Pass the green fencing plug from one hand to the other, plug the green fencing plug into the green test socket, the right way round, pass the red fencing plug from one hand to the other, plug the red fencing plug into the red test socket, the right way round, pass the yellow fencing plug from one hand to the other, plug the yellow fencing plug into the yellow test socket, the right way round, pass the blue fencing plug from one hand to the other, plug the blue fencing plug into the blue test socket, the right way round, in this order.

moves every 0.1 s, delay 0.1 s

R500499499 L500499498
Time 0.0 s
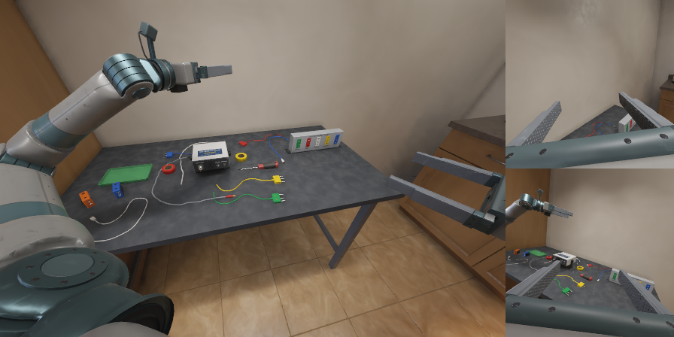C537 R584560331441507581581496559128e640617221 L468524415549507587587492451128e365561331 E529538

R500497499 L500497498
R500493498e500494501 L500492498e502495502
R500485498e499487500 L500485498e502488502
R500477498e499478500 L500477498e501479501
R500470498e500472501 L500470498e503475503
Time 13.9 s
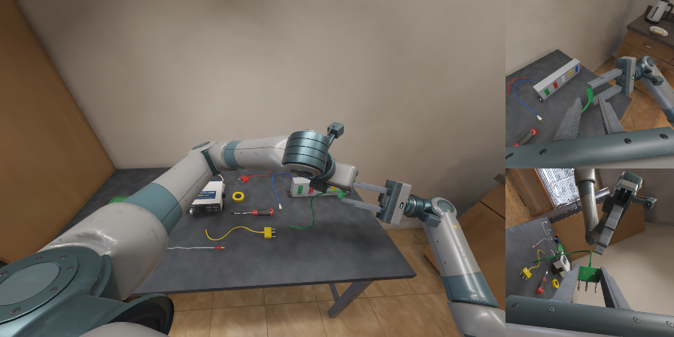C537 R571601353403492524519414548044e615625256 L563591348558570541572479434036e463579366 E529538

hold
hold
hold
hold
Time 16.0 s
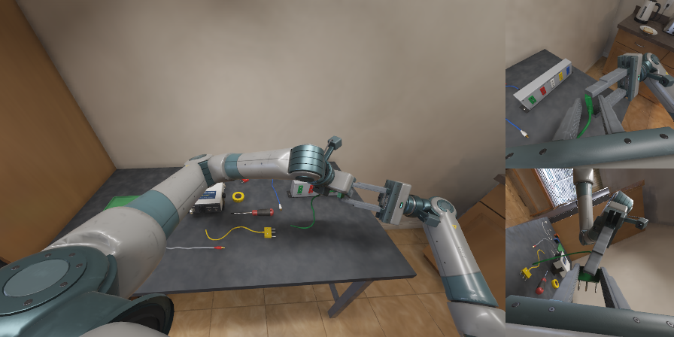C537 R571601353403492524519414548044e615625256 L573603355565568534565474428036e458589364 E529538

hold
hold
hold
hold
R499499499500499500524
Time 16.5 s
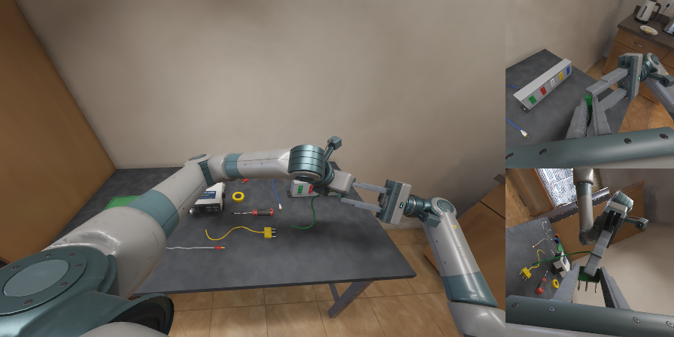C537 R571601353403491524519414548044e615625256 L573604355565568534565474428011e458589364 E529538

hold
hold
hold
R506499497
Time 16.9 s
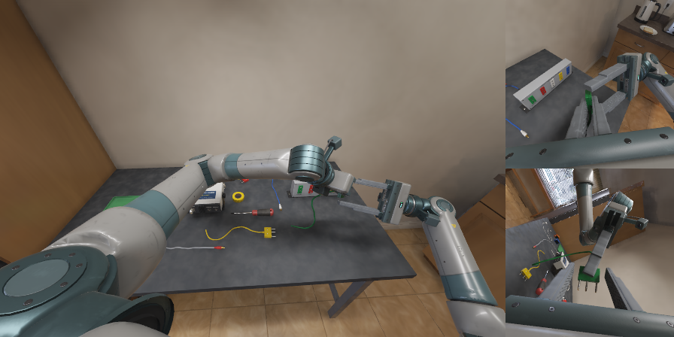C537 R571601353403491523519415548068e615625257 L573604355565568534565474428011e458589364 E529538

R518500494
R532508493499501497500 L499503501501498500500
R543520493498500492500 L498510505503494500500
R544533497497500485500 L496520510506490501500
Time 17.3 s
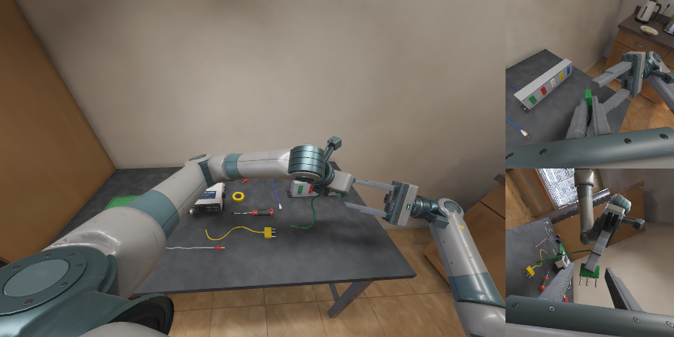C537 R579604352403494523517414549068e619622256 L573605355564568536566475430011e458590364 E529538

R539543501495500480500 L494529516509485502500
R532547503495500478500 L492535520510482502500
R528548504494500477500 L491538523512480502500
R524544504495500479500 L490539525512480502500
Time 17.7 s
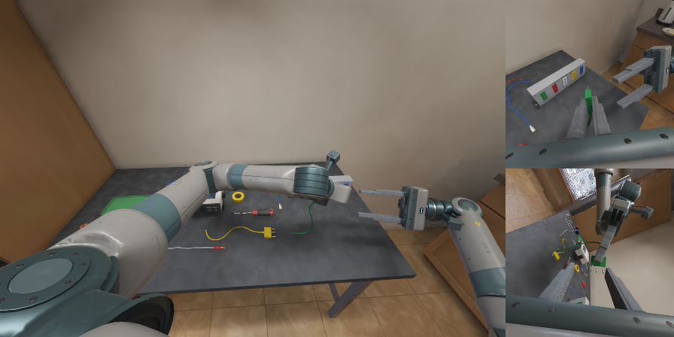C537 R590617353404514523500415553068e624616257 L571614361556565551577482439011e460594362 E529538

R521536504496500481500 L490540527513480502500e514529484
R514525502497500487500 L490541528513480501500
R508513501498500492500 L489541530513479501500
L488541531513479501500
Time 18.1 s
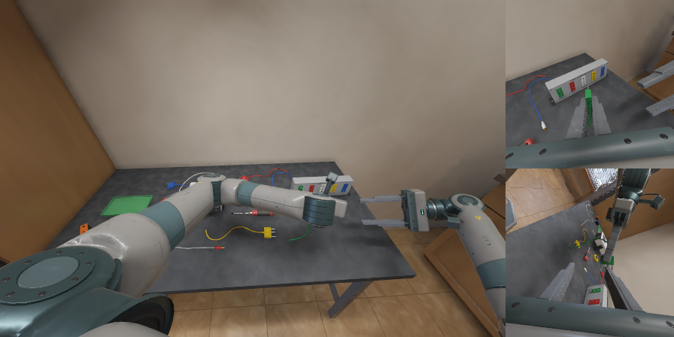C537 R597629354408534521484420557068e627609260 L568630371538556573591492459011e466606356 E529538

L488541533513479502500
L488541535513480501500
R498499499 L488542537513480501500
L487541538513480501500
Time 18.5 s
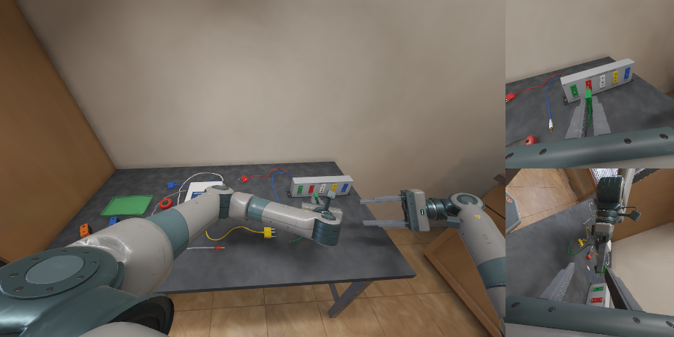C537 R598629354409535521482420557068e627609260 L564644383518545588598498481011e471614350 E529538

L487540538513481501500
L488535535511483501500
L490529529509487500500
L493520521506491500500
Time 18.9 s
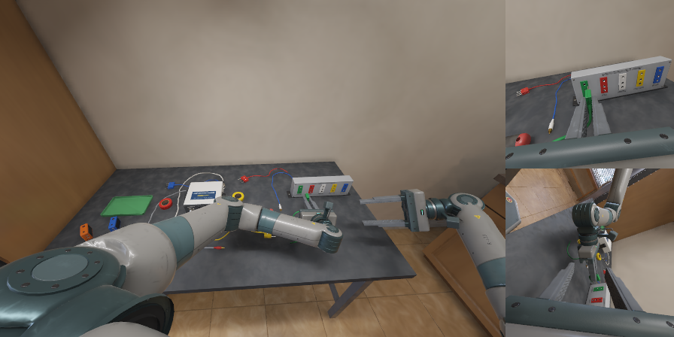C537 R597629354409535522482420557068e627609260 L561656395499532595600500501011e478619343 E529538

L495511512
hold
hold
hold
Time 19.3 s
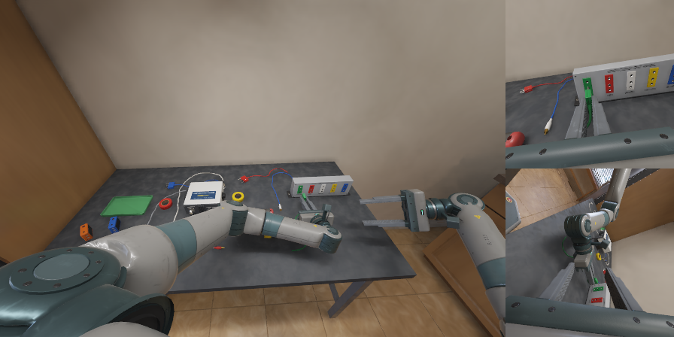C537 R597629354409535521482420557068e627609260 L560659398495530595600500505011e480620342 E529538

hold
hold
R498498499
hold
hold
R498499499
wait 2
L498498505501500500500
L498498510
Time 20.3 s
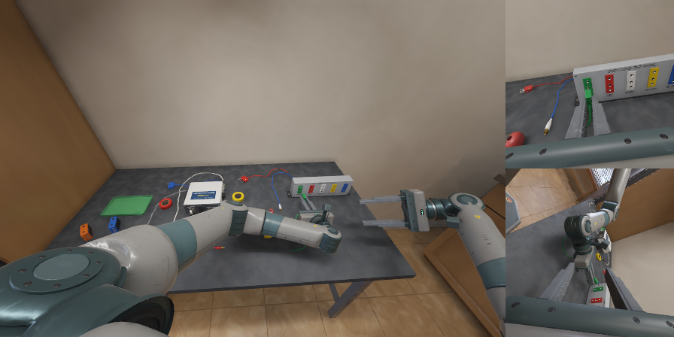C537 R597629354409535521483420557068e627609260 L560659398495530595600500505011e480620342 E529538

L497498515502499500500
L498499516
L498499516
L498498515
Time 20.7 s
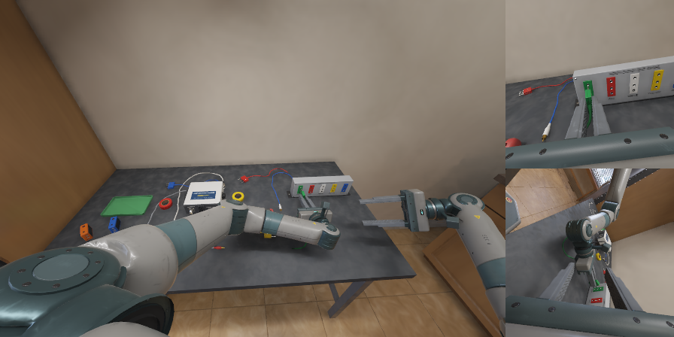C537 R597629354409535521482420557068e627609260 L560659403495528596600500506011e481619342 E529538

L498498510
hold
hold
hold
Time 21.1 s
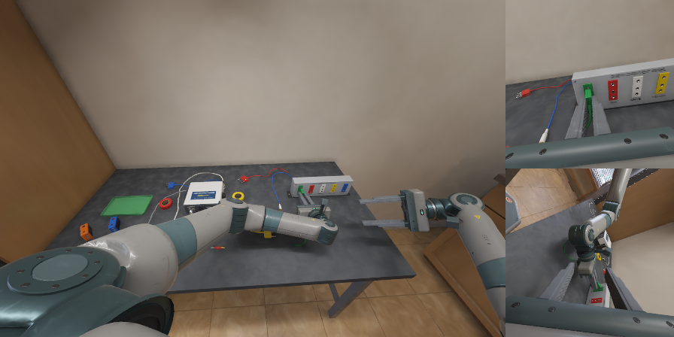C537 R597629354409535522483420557068e627609260 L560659406494528596600500506011e481619343 E529538

hold
L498499506
L498499511
L498499515
L498500516
L498500517
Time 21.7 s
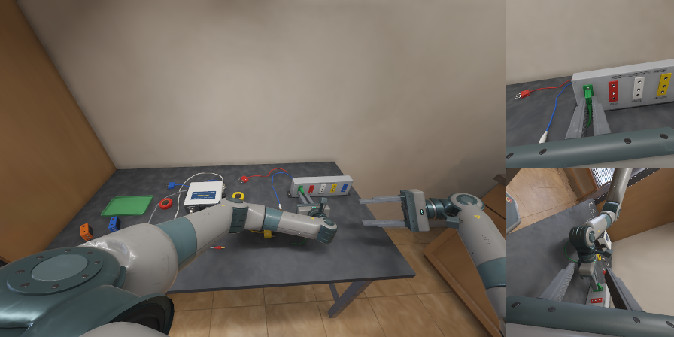C537 R597629354409535522483420557068e627609261 L560659409494528596600500506011e481618344 E529538

L498501519
L498501519
L498501515
L498500506
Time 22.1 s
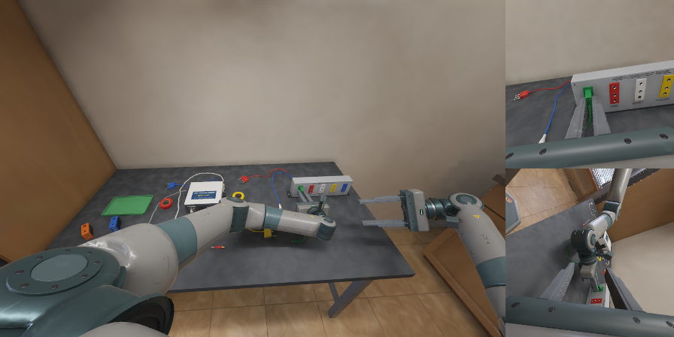C537 R597629355409535522482420557068e627609262 L560659411494528596600500506011e482618345 E529538

L499499498
L499498497
L499498497
hold
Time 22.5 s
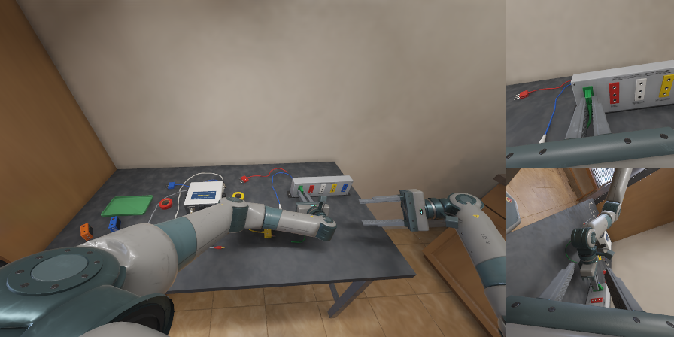C537 R597630354409535521483420558068e627609260 L559659409494528596600500506011e481618343 E529538

hold
hold
hold
L499499499500500500517
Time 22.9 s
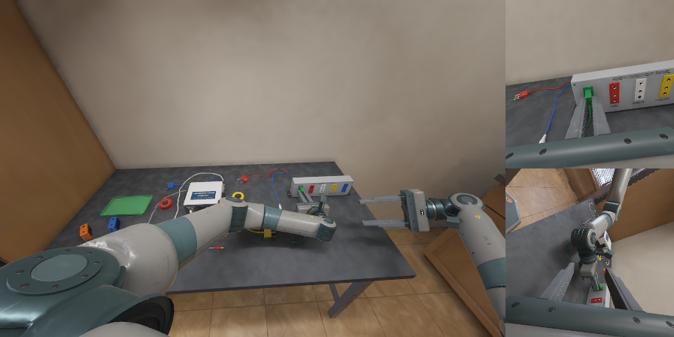C537 R597629354409535521482420557068e627609260 L559659409495528596600500506011e480618344 E529538

L499499500
hold
hold
hold
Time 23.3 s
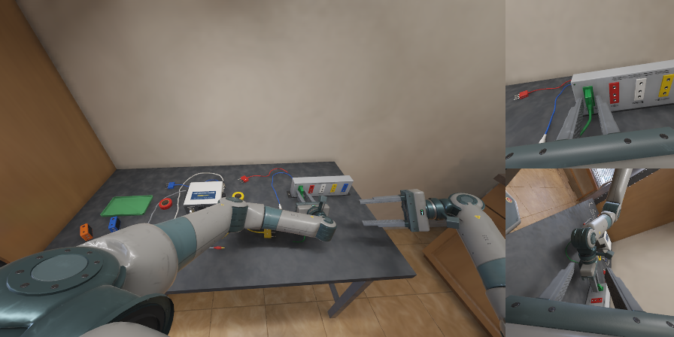C537 R597629354409535522483420557068e627609260 L559659409494528596600500506028e480618344 E529538

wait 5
L498498500
hold
hold
hold
L499494488
L499488477
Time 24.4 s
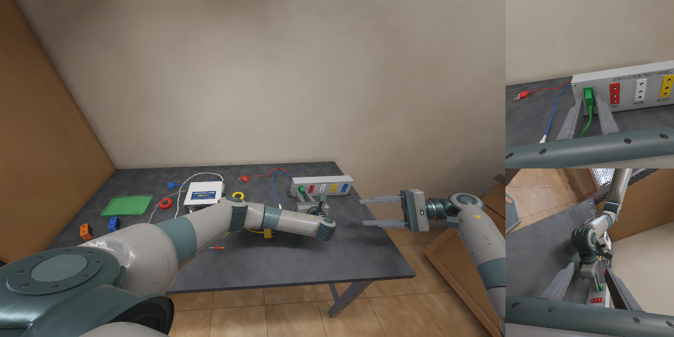C537 R597629354409535521483420557068e627609260 L559658409494528596600500506028e480618344 E529538

L498479464e498499502
L496470458e498497503
L492462459e496494506
L489458464e496492507
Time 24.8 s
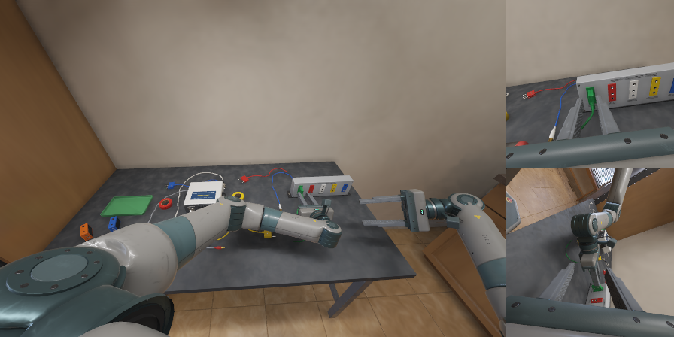C537 R597629354409535521483420557068e627609260 L558650396495529596600500505028e479617345 E529538

L488461472
L489468479
L492479488
hold
